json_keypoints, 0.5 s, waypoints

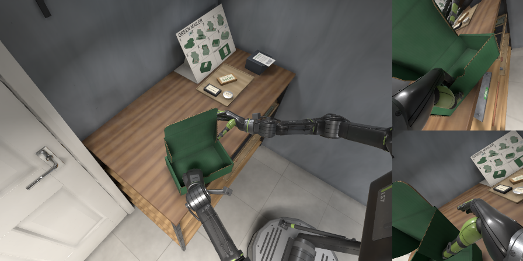R 678 -107 1011, 63 68 -37, 75 -66 7, 96, tips 15 -16 122, 21 101 126, 4 106 125, -12 107 122, -28 104 102. L 623 115 899, 5 -4 -100, -62 78 -7, 0, tips 19 -43 122, 21 -55 126, 4 -50 123, -12 -46 120, -28 -51 109. Base. Camera 451 409 1770, 30 -49 -82, -86 -52 0
{"right": {"points": [602.0, -188.8, 1055.3, 634.8, -68.7, 1007.6, 721.5, -145.5, 1015.3], "thumb": [15.0, -15.8, 121.7], "index": [20.8, 101.3, 125.6], "middle": [4.0, 106.3, 125.2], "ring": [-12.4, 106.7, 121.7], "little": [-28.1, 104.0, 102.4]}, "left": {"points": [616.7, 119.7, 1018.4, 617.0, 122.5, 898.0, 629.4, 106.8, 899.3], "thumb": [18.7, -42.6, 122.3], "index": [21.4, -55.0, 126.0], "middle": [4.2, -50.2, 123.3], "ring": [-11.9, -45.6, 119.9], "little": [-27.9, -50.6, 109.1]}, "base": [0.0, 0.0, 0.000]}

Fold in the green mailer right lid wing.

{"right": {"points": [648.6, -180.1, 1055.9, 684.7, -61.5, 1007.1, 769.3, -140.3, 1015.7], "thumb": [17.1, -11.7, 122.9], "index": [21.1, 105.4, 123.8], "middle": [4.1, 106.5, 125.1], "ring": [-12.3, 106.5, 122.1], "little": [-27.9, 104.3, 102.7]}, "left": {"points": [615.9, 119.1, 1000.5, 614.0, 123.4, 880.1, 626.6, 107.5, 881.1], "thumb": [21.4, -77.7, 101.0], "index": [18.9, -30.8, 114.2], "middle": [4.7, -42.6, 119.5], "ring": [-11.9, -43.4, 119.0], "little": [-27.7, -51.4, 109.0]}, "base": [-0.2, -0.1, 0.001]}
